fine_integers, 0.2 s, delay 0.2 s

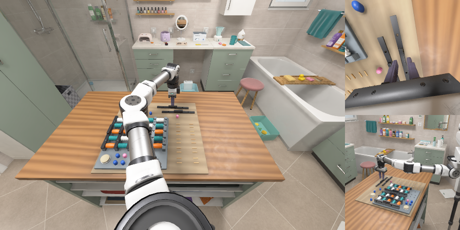R 906 -119 61, 0 -1 -100, 98 -20 0, 25. Base. Camera 251 -13 589, 71 -11 -70, -16 -99 0
90566,-11854,6148,24294,19872,-110,2471,0,0,0

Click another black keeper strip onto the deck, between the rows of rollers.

90543,-11881,3277,24436,19716,-122,2471,-1,-1,0
